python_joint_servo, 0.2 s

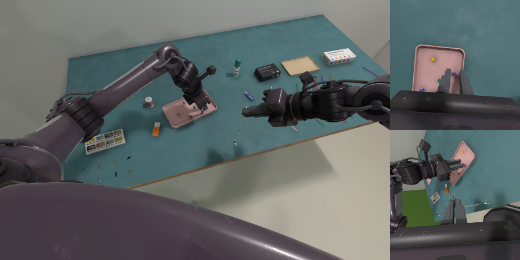R joints 63 51 -70 109 -50 6 -43, 486 -21 1016, 13 74 -66, 14 -67 -73, 3. L joints 45 29 -46 71 -68 -34 -120, 599 141 849, 26 -24 -94, -68 -73 0, 17. Torso joints 780. Camera 121 20 1475, 49 16 -86, 31 -95 0
right.servo_j([1.097, 0.886, -1.217, 1.899, -0.880, 0.108, -0.754])
right.gripper.move(0.003)
left.servo_j([0.791, 0.506, -0.803, 1.243, -1.192, -0.588, -2.096])
left.gripper.move(0.017)
torso.move(0.780)

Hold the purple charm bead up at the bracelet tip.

right.servo_j([1.077, 0.906, -1.210, 1.899, -0.849, 0.142, -0.786])
right.gripper.move(0.000)
left.servo_j([0.782, 0.507, -0.809, 1.237, -1.169, -0.584, -2.111])
